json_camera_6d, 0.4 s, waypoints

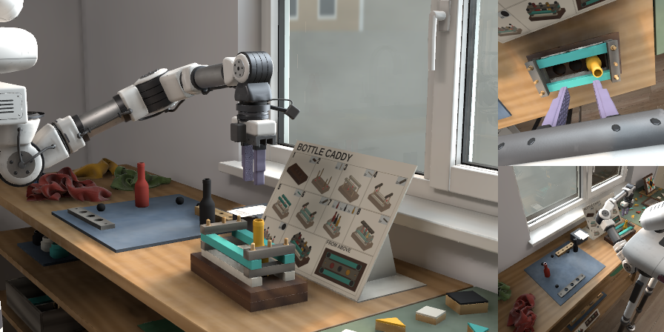R 9 23 1529, 1 98 18, 46 16 -87, 38. Base. Camera 538, 0 -98 -18
{"arm": {"position": [0.009, 0.023, 1.529], "rotation": [0.889, -0.089, 0.450, 0.458, 0.159, -0.874], "gripper": 0.038}, "base": [0.000, 0.000, 0.000]}

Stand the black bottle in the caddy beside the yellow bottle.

{"arm": {"position": [-0.029, -0.010, 1.666], "rotation": [0.885, -0.084, 0.458, 0.466, 0.162, -0.870], "gripper": 0.038}, "base": [0.000, 0.000, 0.000]}
